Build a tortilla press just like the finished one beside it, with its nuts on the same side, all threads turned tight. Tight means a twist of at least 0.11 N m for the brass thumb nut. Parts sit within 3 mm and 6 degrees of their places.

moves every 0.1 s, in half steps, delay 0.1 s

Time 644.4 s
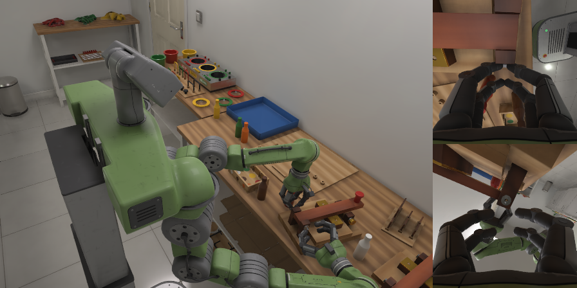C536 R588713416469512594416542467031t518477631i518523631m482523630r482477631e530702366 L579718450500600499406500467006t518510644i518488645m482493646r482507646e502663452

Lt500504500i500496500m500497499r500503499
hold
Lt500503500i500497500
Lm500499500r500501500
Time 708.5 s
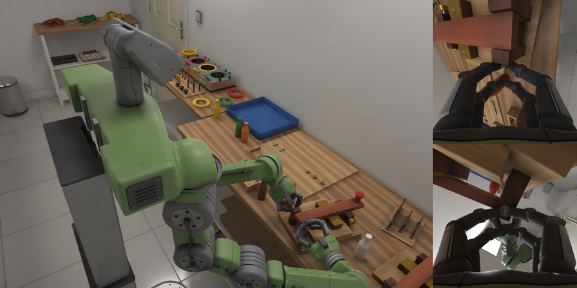C536 R586717423470513595415542468014t519485631i518515631m482508630r482495631e528696368 L578719450549586515418551473008t518512645i518488645m482494646r482504646e473685450

Rt500497500i500503500m500502500r500498500
Rt500496500i500505500m500506500r500494500
Rt500492500i500509500m500512500r500485500
Rt500494499i500508500m500513500r500485500
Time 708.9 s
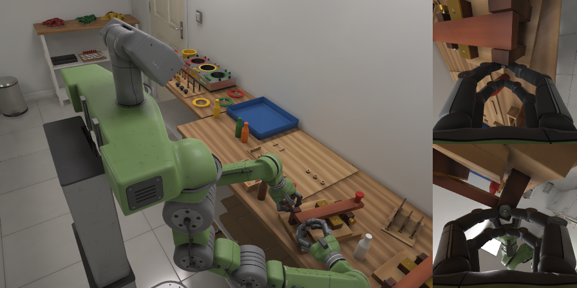C536 R586717423470513595415542468021t519481631i518519631m482512630r482491631e528696368 L578719450549586515418551473008t518512645i518488645m482494646r482504646e473685450

Ri500504500
Ri500500499r500494500
Rt499500500i500499500
Ri500499500
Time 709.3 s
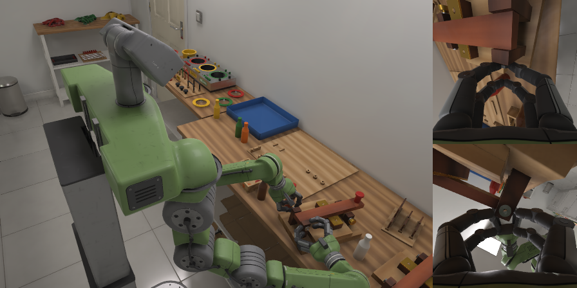C536 R586717423470513595415542468032t519476630i518524630m482523631r482478631e528696368 L578719450549586515418551473008t518512645i518488645m482494646r482504646e473685450

R497498499
R502496485
R508494470
R507486468
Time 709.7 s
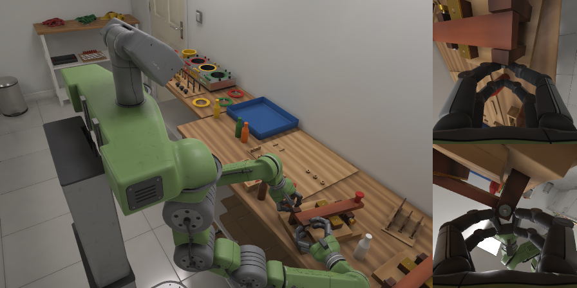C536 R587716421470513595415542468031t518476631i518523631m482523631r482477631e530695367 L578719450549586515418551473008t518512645i518488645m482494646r482504646e473685450

R505480476
R502484487
hold
hold
